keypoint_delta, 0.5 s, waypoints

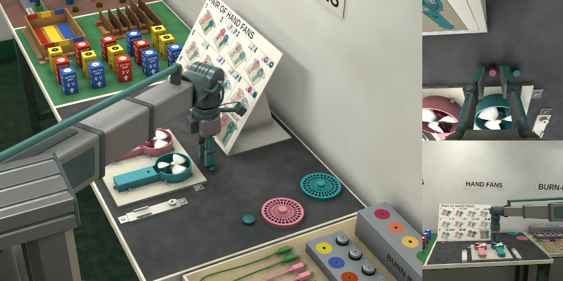R -22 1061 1435, 0 100 0, 41 1 -91, 23. Camera 1084, -1 58 82, 100 1 0

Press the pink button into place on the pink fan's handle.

R500502500509499479490499521
